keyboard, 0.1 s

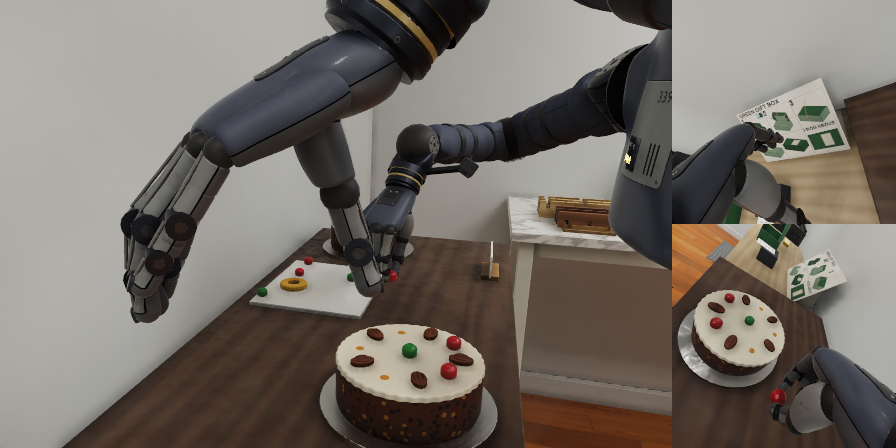R 93 301 834, 0 100 0, -57 0 -82, 6, tips 15 33 124, 16 63 125, 7 44 66, -10 41 60, -22 41 54. L -38 110 286, 0 100 0, 99 0 14, 96, tips 15 12 123, 21 -106 124, 4 -106 125, -13 -107 122, -28 -104 102. Base. Camera 440, 0 26 97, 100 -1 0

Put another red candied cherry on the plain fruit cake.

R> d2 f2 s22 q1 x6
